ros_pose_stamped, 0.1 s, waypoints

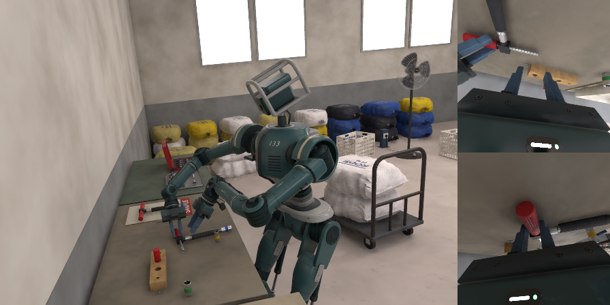R 467 -242 18, 14 59 -80, -98 22 -1, 23. L 447 -108 102, 60 -13 -79, 22 98 1, 42. Base. Camera 920 1096 747, -48 -84 -25, -86 51 -9
right_pose: {position: {x: 0.4673, y: -0.2419, z: 0.0178}, orientation: {x: -0.594, y: 0.738, z: 0.198, w: 0.251}}
right_gripper: {position: 0.0229}
left_pose: {position: {x: 0.4470, y: -0.1077, z: 0.1017}, orientation: {x: 0.104, y: 0.940, z: -0.031, w: 0.323}}
left_gripper: {position: 0.0425}
base: {forward: 0.0000, left: 0.0000, turn_left: 0.000}

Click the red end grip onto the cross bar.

right_pose: {position: {x: 0.4673, y: -0.2420, z: 0.0138}, orientation: {x: -0.596, y: 0.737, z: 0.197, w: 0.250}}
right_gripper: {position: 0.0003}
left_pose: {position: {x: 0.5425, y: -0.0597, z: 0.1125}, orientation: {x: 0.122, y: 0.920, z: -0.049, w: 0.370}}
base: {forward: 0.0000, left: 0.0006, turn_left: 0.000}
